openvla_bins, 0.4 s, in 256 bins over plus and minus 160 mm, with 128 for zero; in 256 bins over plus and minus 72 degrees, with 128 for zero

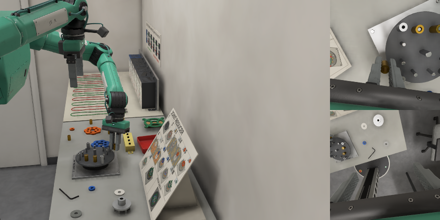R -271 -101 1154, -1 93 37, 6 37 -93, 110. L -217 161 1622, -8 98 20, -92 -15 36, 15. Base. Camera 843, 1 -93 -37

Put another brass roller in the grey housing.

128 128 128 128 128 128 255 98 128 106 129 122 126 0 128 128 128
